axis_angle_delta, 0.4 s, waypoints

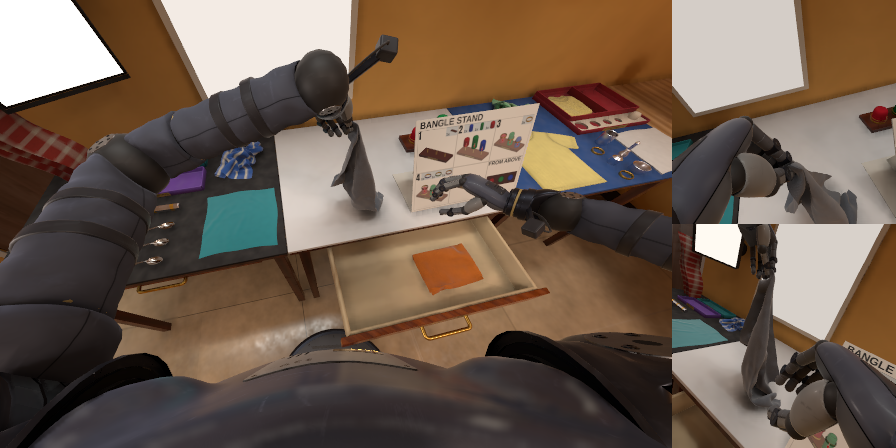R 448 -286 991, 20 52 -83, 76 45 47, 25, tips 15 26 124, 21 67 126, 4 67 125, -13 67 121, -27 69 109. L 577 -59 1128, 19 -39 -90, -95 -30 -7, 0, tips 14 -46 124, 21 -52 126, 5 -45 125, -13 -47 122, -28 -49 109. Base. Head -3 58. Camera 119 -4 1444, 53 -3 -85, -5 -100 0

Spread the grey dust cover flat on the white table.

right position: 0.0 0.0 0.0; gripper: 2.5; thumb: 0.0 -0.1 0.0; index: 0.0 0.0 -0.1; middle: 0.0 0.1 0.0; ring: 0.0 0.0 0.0; little: 0.0 0.0 0.0
left position: 0.1 2.2 6.0; rotation: -0.22 -0.48 -0.85 0.3; thumb: 0.7 -3.9 -2.5; index: -0.3 2.5 -1.3; middle: 0.1 1.1 -0.7; ring: 0.0 0.0 0.0; little: 0.0 0.0 0.0
base: -0.1 0.0 0.0
head: 0.4 0.0
